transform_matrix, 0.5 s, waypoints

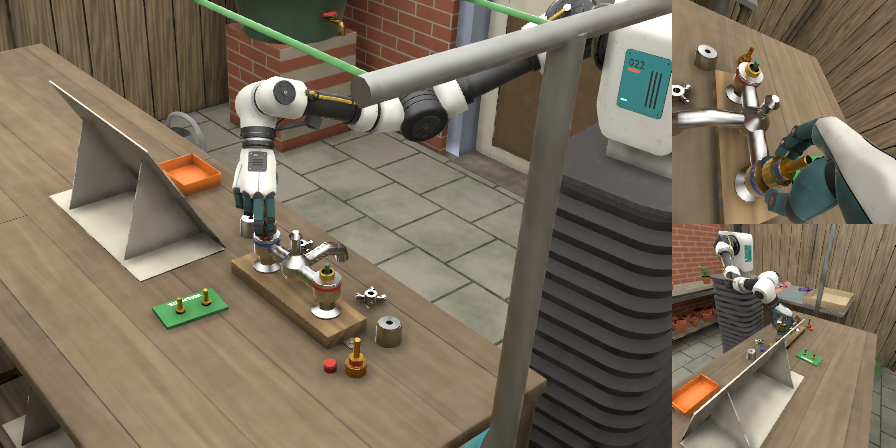R 569 -442 124, 0 -1 -100, 70 72 0, 37, tips 15 21 124, 24 73 125, 6 73 125, -10 43 56, -22 42 51. Base. Camera 1471 618 949, -62 -60 -51, -71 71 2
matrix: -0.716 0.699 0.000 0.569 0.699 0.716 -0.007 -0.442 -0.004 -0.005 -1.000 0.124; gripper: 0.037; thumb: 0.015 0.021 0.124; index: 0.024 0.073 0.125; middle: 0.006 0.073 0.125; ring: -0.010 0.043 0.056; little: -0.022 0.042 0.051
base: 0.000 0.000 0.000

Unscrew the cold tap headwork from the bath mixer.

matrix: 0.086 0.996 -0.004 0.568 0.996 -0.086 0.003 -0.440 0.002 -0.004 -1.000 0.124; gripper: 0.039; thumb: 0.015 0.020 0.124; middle: 0.006 0.075 0.125; ring: -0.010 0.042 0.058; little: -0.021 0.041 0.052
base: 0.000 0.000 0.001
